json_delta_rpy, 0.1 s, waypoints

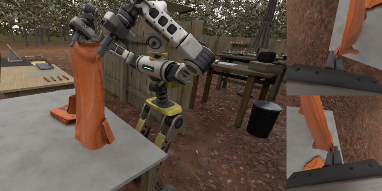R 526 -70 1288, 55 27 -79, 81 4 58, 3. L 511 228 1288, 58 -22 -79, -81 -4 -59, 3. Base. Camera 734 772 1347, -57 -74 -35, -80 60 6

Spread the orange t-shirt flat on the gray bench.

{"right": {"position": {"x": 40.7, "y": 2.3, "z": 36.9}, "rotation": {"roll": 0.2, "pitch": -5.9, "yaw": 0.0}, "grip": 0.00}, "left": {"position": {"x": 41.3, "y": 0.8, "z": 36.4}, "rotation": {"roll": 0.5, "pitch": -5.8, "yaw": -0.4}, "grip": 0.00}, "base": {"forward": 0.4, "left": 0.2, "turn_left": 0.0}}
